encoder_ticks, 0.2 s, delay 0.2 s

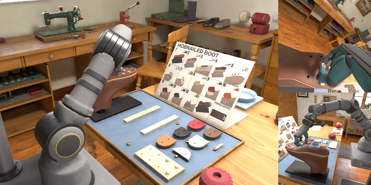R joints 3 40 55 77 -26 43 -12, 494 348 188, 0 -1 -100, 50 86 -1, 3, tips 14 27 91, 16 48 91, 5 37 54. Torso joints 501. Base. Camera -140 -553 609, 58 69 -43, 76 -64 -1
2080,2508,2675,2925,1752,2534,1914,3,14,27,91,16,48,91,5,37,54,501,0,0,2048

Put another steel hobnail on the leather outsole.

2078,2514,2670,2929,1748,2524,1915,0,15,31,90,16,44,90,5,37,54,501,0,0,2048
